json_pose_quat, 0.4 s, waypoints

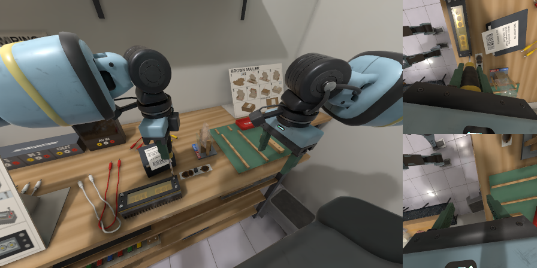R 350 -301 191, -1 0 -100, 100 0 -1, 75. L 473 -34 201, 0 0 -100, 93 -36 0, 29. Base. Head -21 39. Camera 194 -31 471, 72 -28 -63, -36 -93 0
{"right": {"position": [0.350, -0.301, 0.191], "rotation": [0.004, -0.707, -0.707, 0.001], "gripper": 0.075}, "left": {"position": [0.473, -0.034, 0.201], "rotation": [0.002, 0.825, 0.565, -0.002], "gripper": 0.029}, "base": [0.000, 0.000, 0.000], "head": [-0.368, 0.684]}

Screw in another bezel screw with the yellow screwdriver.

{"right": {"rotation": [0.005, -0.707, -0.708, 0.002]}, "left": {"position": [0.470, -0.034, 0.201], "rotation": [0.002, 0.471, 0.882, 0.000], "gripper": 0.000}}
